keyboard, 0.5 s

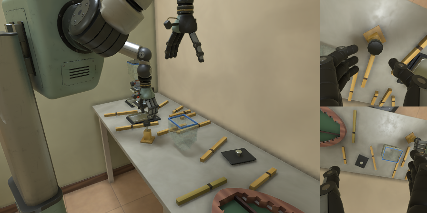R 90 140 851, 0 100 0, -69 0 72, 126, tips 0 -75 145, 23 74 147, 0 74 147, -23 74 147. L -88 483 1116, 0 100 0, -68 1 73, 57, tips 0 38 145, 23 -37 147, 0 -37 146, -23 -36 147. Base. Camera 1441, -1 38 93, 100 4 0

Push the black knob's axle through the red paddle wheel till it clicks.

L> a7 f41 s1
